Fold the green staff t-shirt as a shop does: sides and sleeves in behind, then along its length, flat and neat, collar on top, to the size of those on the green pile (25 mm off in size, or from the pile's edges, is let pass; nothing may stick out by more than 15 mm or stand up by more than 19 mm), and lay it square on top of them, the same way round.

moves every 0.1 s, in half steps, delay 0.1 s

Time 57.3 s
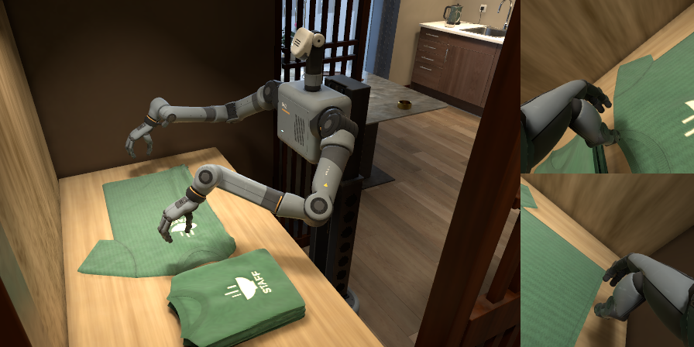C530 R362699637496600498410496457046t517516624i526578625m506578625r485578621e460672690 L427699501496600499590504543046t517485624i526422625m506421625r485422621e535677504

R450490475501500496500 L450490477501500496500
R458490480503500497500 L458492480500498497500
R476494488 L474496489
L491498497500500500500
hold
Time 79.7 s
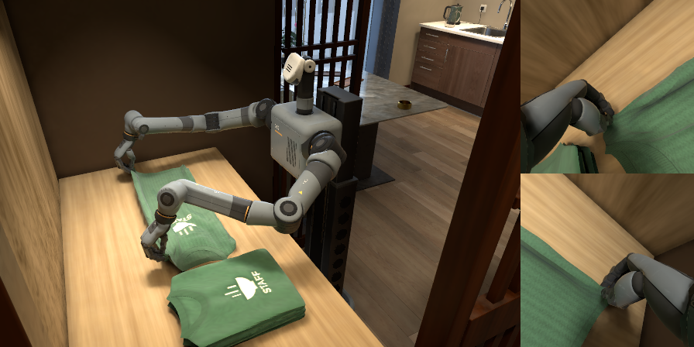C530 R353716634522597511413525458000t517546621i524558625m506556624r487552621e443677680 L417715496522597510588476542000t517454621i524442625m506444624r487448621e517680497

Re498454523
Re498456517
Re498454514
Re496452510
R501500501e496454507
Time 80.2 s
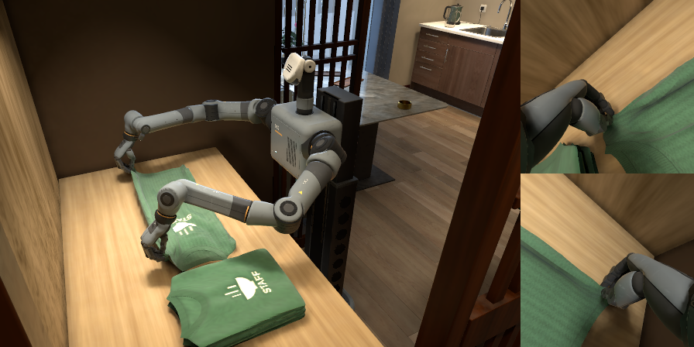C530 R353716634522597511413525458000t517546621i524558625m506556624r487552621e442664684 L417715496522597510588476542000t517454621i524442625m506444624r487448621e517680497

Re500458506
Re499460501 Le500494500
R500500500e497458497 Le499498499
R494506497500500497500e494476486 L494506497501500499500
R486512492501500496500e488496472 L484512493501500496500
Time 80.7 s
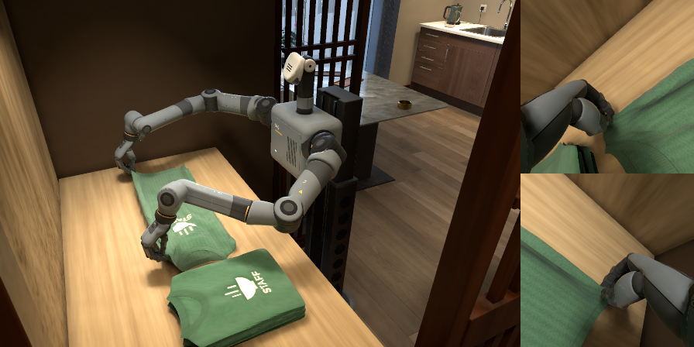C530 R353716634522597511413525458000t517546621i524558625m506556624r487552621e442655685 L417715496522597511588476542000t517454621i524442625m506444624r487448621e517679497

R480518489503500494500 L479518491503500494500
R478520488503500494500 L479520491503500494500
R478520488504500496500 L477518492501500496500
R480518489504500496500 L480518492501500496500t504476488
R479518491503500494500 L480518492503500494500
